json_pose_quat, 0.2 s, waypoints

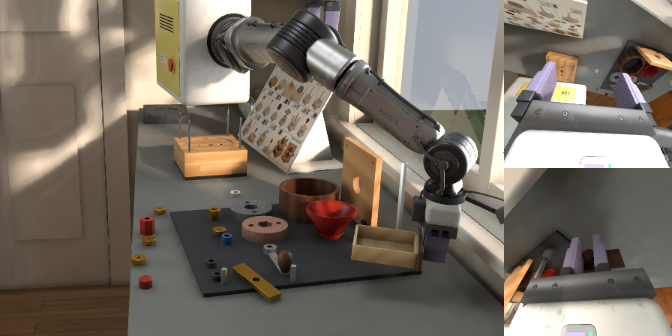R 185 -825 87, 0 9 -100, -54 -84 -7, 19. L 290 -120 405, 0 0 -100, 0 -100 0, 94. Base. Camera -487 -1713 563, 33 89 -30, 94 -34 2
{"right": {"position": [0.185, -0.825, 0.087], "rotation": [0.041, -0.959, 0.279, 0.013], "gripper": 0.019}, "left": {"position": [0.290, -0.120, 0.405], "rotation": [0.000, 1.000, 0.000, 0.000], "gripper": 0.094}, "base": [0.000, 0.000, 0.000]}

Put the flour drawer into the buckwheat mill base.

{"right": {"position": [0.171, -0.821, 0.120], "rotation": [0.044, -0.959, 0.279, 0.014], "gripper": 0.000}, "left": {"position": [0.290, -0.120, 0.404]}}
